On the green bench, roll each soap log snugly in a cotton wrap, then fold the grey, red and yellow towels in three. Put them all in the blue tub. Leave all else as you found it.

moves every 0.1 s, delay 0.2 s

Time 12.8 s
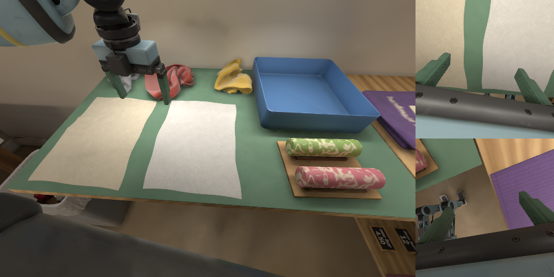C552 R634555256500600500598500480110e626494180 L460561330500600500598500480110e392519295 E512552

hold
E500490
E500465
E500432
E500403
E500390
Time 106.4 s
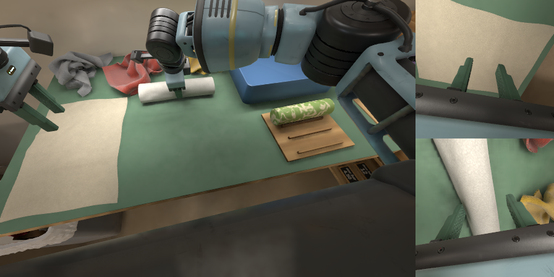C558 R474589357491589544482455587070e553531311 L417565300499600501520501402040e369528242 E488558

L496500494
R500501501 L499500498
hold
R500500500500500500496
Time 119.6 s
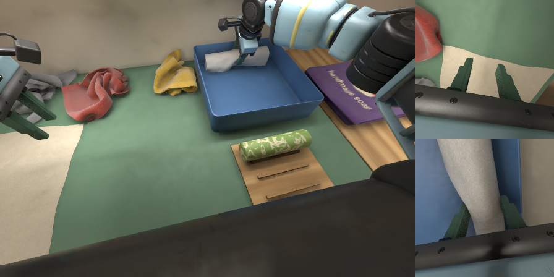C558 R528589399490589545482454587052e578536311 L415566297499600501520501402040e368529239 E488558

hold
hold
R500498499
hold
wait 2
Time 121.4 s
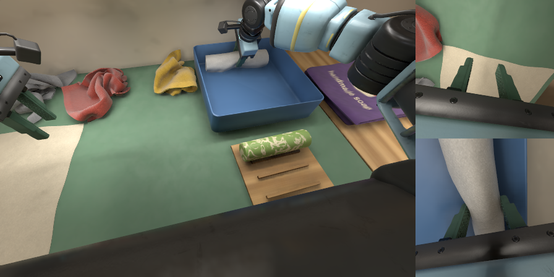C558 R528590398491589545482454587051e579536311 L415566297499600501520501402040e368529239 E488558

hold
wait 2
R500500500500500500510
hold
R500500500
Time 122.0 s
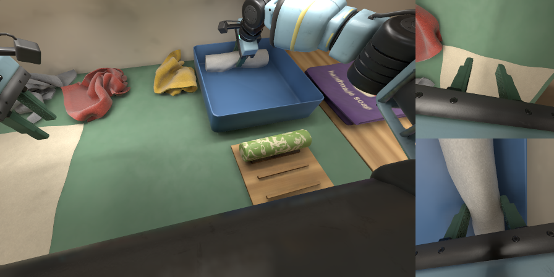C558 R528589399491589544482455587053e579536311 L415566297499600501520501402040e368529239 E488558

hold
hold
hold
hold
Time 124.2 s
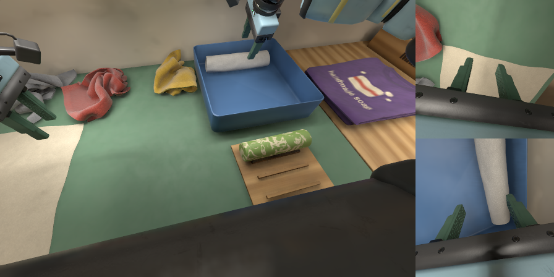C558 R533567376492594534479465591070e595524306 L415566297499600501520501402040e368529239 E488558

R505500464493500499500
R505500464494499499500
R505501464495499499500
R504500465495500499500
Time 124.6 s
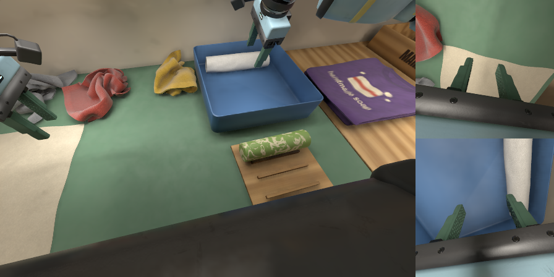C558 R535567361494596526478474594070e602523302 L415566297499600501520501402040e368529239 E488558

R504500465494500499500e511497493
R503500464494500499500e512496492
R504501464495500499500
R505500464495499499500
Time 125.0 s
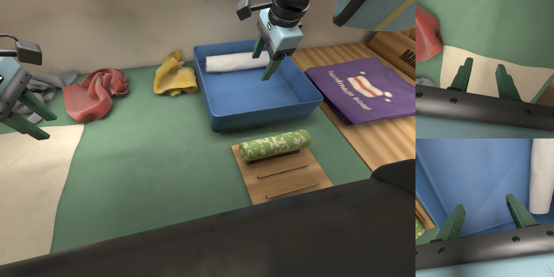C558 R537566345496598519477481595070e608522299 L415566297499600501520501402040e368529239 E488558

R505501464494499498500
R505500465494500499500
R506500465495500499500e511499492
R507501465495499499500e511497491
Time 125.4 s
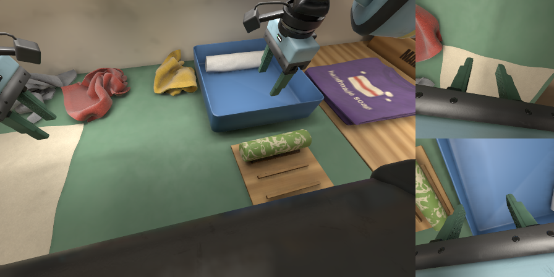C558 R539566329498599511476488596070e613522296 L415566297499600501520501402040e368529239 E488558

R507503465496499499500
R507504467496500499500
R506505469
R505508472497500500500
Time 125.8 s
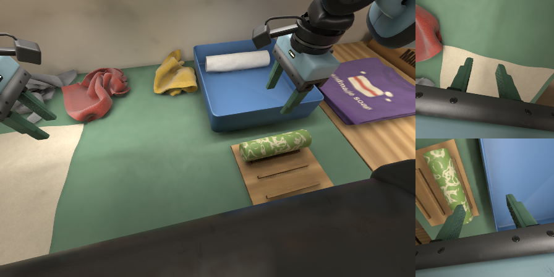C558 R542567314499600506475494597070e618522292 L415566297499600501520501402040e368529239 E488558

R505511477496499499500
R504514483
R502516489498500500500
R501517495
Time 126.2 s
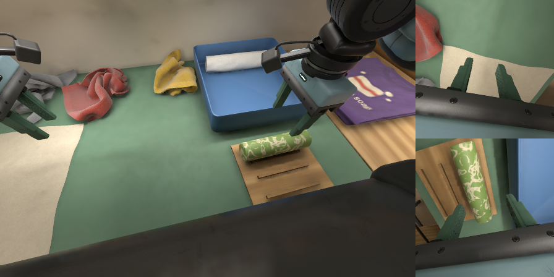C558 R545571303500600501475499597070e621524290 L415566297499600501520501402040e368529239 E488558

R500516499e500504500
R500512499e500502500
R500506500e500502500
R500502500
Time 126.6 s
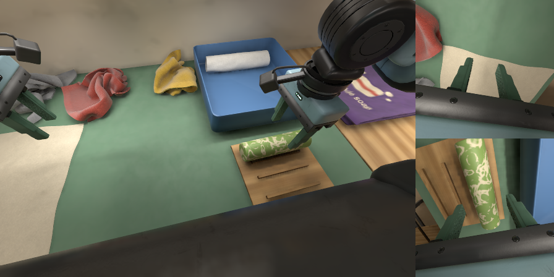C558 R545578301500600500475500597070e622526290 L415566297499600501520501402040e368529239 E488558

hold
hold
R500505500
R500511500
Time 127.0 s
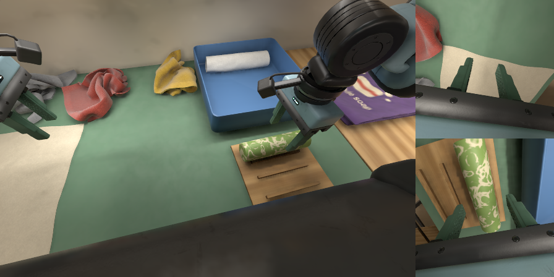C558 R545579301500600500475500597070e622527290 L415566297499600501520501402040e368529239 E488558

R500515500
R500517500
R500518500
R501519499
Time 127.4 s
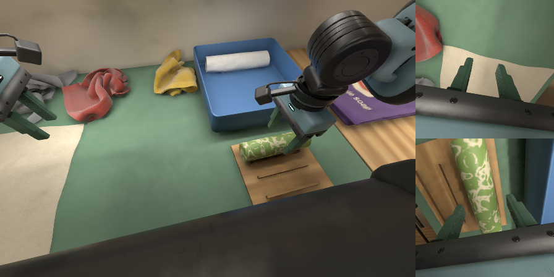C558 R545585301499600500475500597070e622530290 L415566297499600501520501402040e368529239 E488558

R500516500
R500512500
R500507500
hold
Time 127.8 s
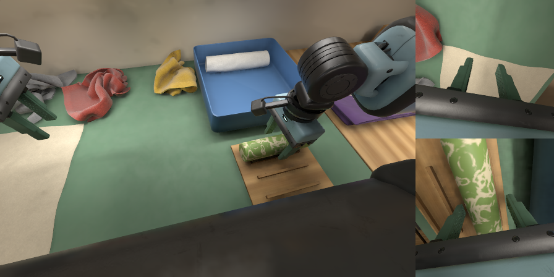C558 R545592301499600500475500597070e622533290 L415566297499600501520501402040e368529239 E488558

hold
R500500500500500500494
hold
R500500500500500500494
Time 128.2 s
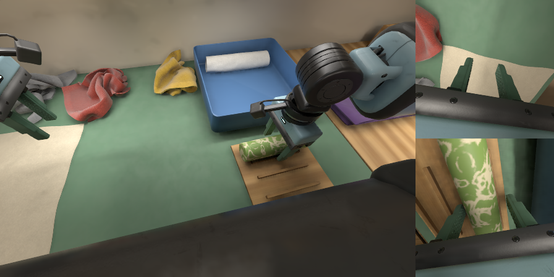C558 R545593300499600500475500597066e622534290 L415566297499600501520501402040e368529239 E488558

hold
R500500500500500500494
hold
R500500500500500500494
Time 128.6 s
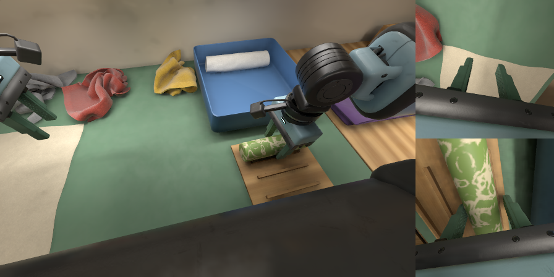C558 R545593300499600500475500597054e622534290 L415566297499600501520501402040e368529239 E488558

hold
R500500501501500500494
hold
hold
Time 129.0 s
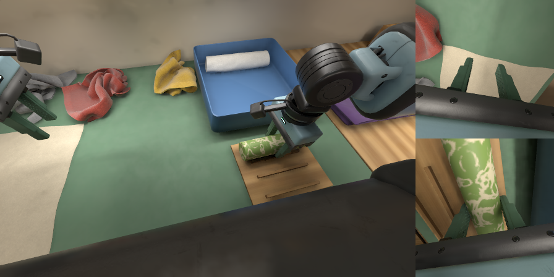C558 R545593300499600500475500597050e622534290 L415566297499600501520501402040e368529239 E488558

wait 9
R500491500e499492500
R499482501
R497473501
R494468501
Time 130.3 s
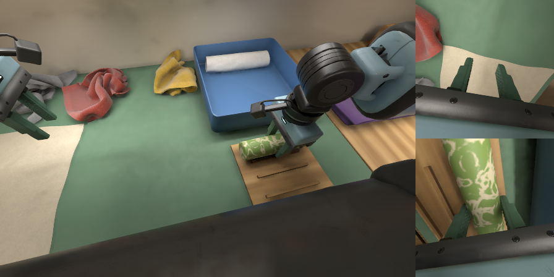C558 R545590300500600501475499597050e622531290 L415566297499600501520501402040e368529239 E488558

R484470502499501500500
R474477503499502500500
R467484504500502500500e468486521
R466489504e468487519
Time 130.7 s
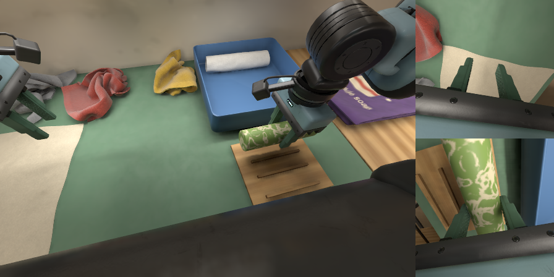C558 R540578301500600500476500597050e615525295 L415565297499600501520501402040e368529239 E488558

R466493503500501500500e468491518
R467496502500502500500e468493516
R471497503
R479498502
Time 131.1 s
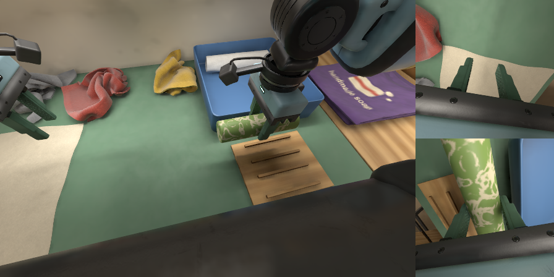C558 R525574303500600500478500598050e601521303 L415566297499600501520501402040e368528239 E488558

R489498501
hold
hold
hold
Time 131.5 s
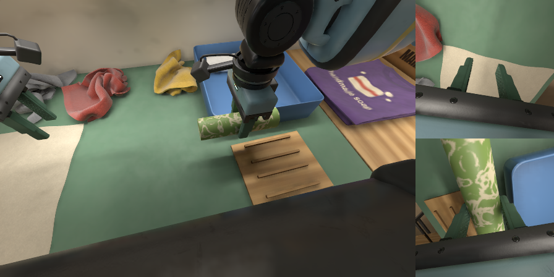C558 R518574303500600500479500598050e595520305 L415566297499600501520501402040e368529239 E488558

B500502500
B499504500
B498507500
B498511500
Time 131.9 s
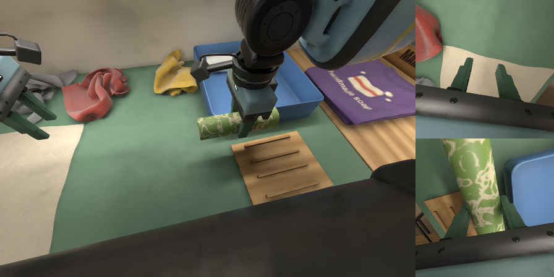C558 R518574303500600500479500598050e595520305 L415566297499600501520501402040e367529239 E488558

B498514500
B497516500
B496519500
R500499499 B495522500
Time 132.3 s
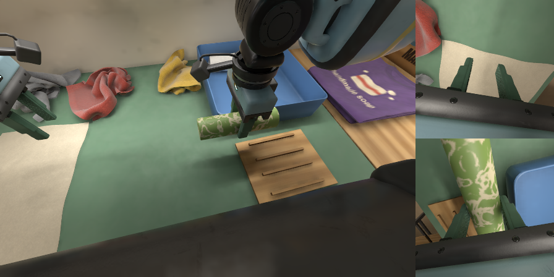C558 R518574303500600500479500598050e595520304 L415566297499600501521501402040e367529239 E488558

B495524500
B495526500
B495529500
B494531500
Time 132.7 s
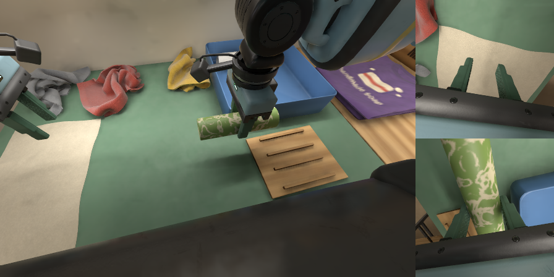C558 R518574303500600500479500598050e594520304 L415566297499600501520501402040e366529239 E488558

B493533500
B493534500
B493536500
B493537500
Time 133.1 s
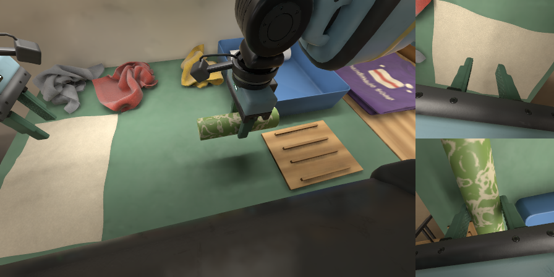C558 R518574303500600500479500598050e594520304 L415566297499600501520501402040e366529238 E488558

B492538500
B492538500
B492539500
B493539500
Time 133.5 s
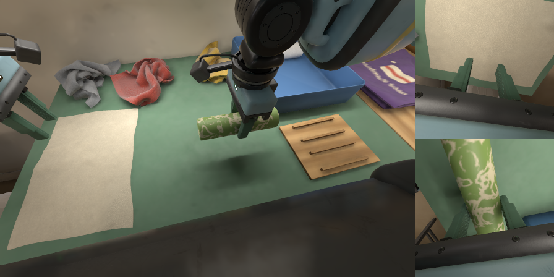C558 R518574303500600500479500598050e593520304 L415566297499600501520501402040e366529238 E488558

B492540500
B492539500
B492539500
B493538501
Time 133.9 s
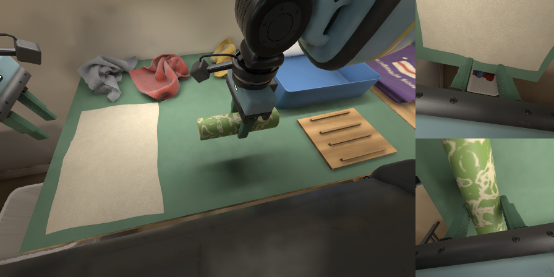C558 R518574303500600500479500598050e593520304 L415566297499600501520501402040e366529238 E488558

B493537501
B493536500
B493535499
B493533500
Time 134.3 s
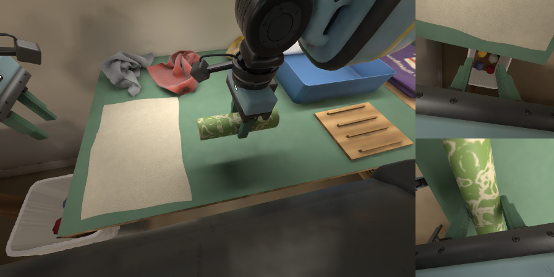C558 R518574303500600500479500598050e594520304 L415566297499600501520501402040e366529238 E488558

B494531500
B494529500
B495527500
B495524500
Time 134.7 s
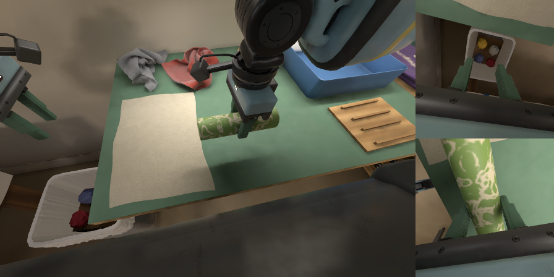C558 R518574303500600500479500598050e594520304 L415566297499600501520501402040e366529238 E488558

B496522500
B496519500
B497516500
B497513500
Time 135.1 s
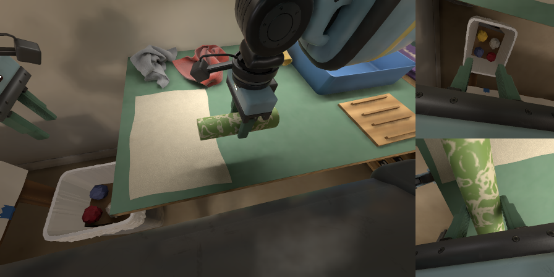C558 R518574303500600500479500598050e595520305 L415566297499600501520501402040e367529239 E488558

B498511500
B499508500
B499505500
hold
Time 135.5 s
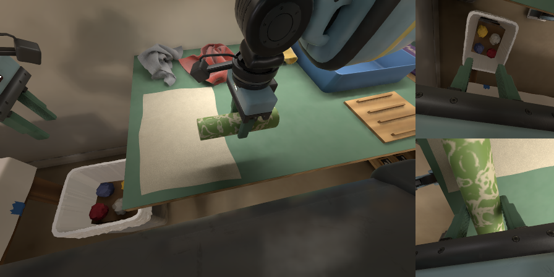C558 R518574303500600500479500598050e595520305 L415566297499600501520501402040e367529239 E488558

hold
hold
hold
hold
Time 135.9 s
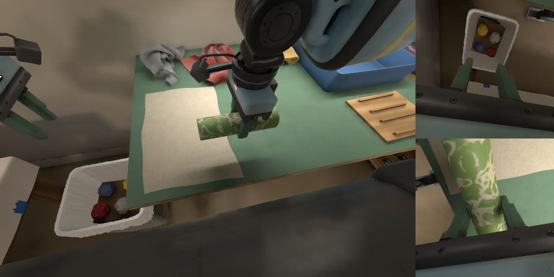C558 R518574303500600500479500598050e595520305 L415566297499600501520501402040e368529239 E488558

hold
R499499500 L501500499
R493499501 L504501498
R486499503 L507503495
R479500505 L510505492
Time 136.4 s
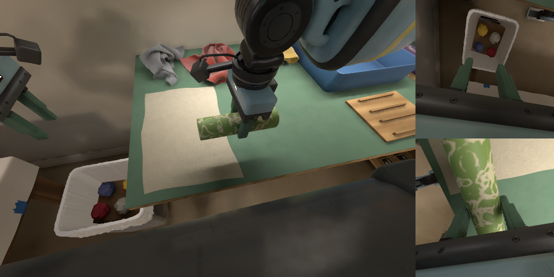C558 R517574303500600500479500598050e594520305 L415566297499600501520501402040e368529239 E488558

R473502506 L513506491
R470504506 L516507490
R469505506 L517507489
R469507506e470500505 L517507489
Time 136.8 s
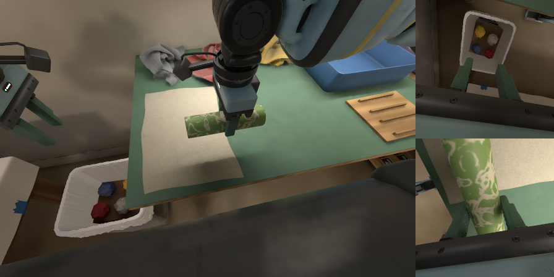C558 R507575306500600500479500598050e583521309 L420568294499600501521501402040e368530240 E488558

R470510506 L516507489499500499500e502499503
R472513504 L516507488e502498503
R474516502 L517507489
R480523500500501500500 L516508489
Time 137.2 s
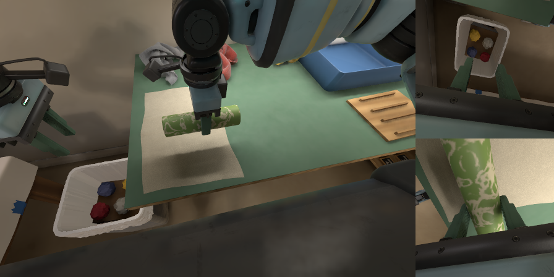C558 R494579308500600500479500598050e570522311 L427571289500600500521500402040e369530241 E488558

R486523501 L515506490
R492521500 L513505491
R495516500 L509504494
R497508500 L505502497
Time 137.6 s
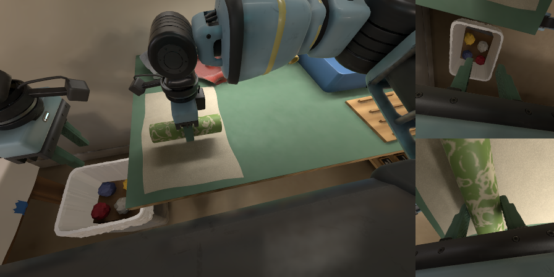C558 R486589308500600500480500598050e563527312 L434575284500600500520500402040e370531244 E488558

hold
R500499499
hold
hold
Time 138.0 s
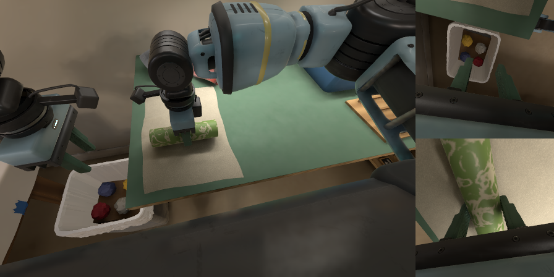C558 R485592308500600500480500598050e562529312 L436575283500600500521500402040e371531245 E488558

R500500500
R500501500
R500501500
R500501500
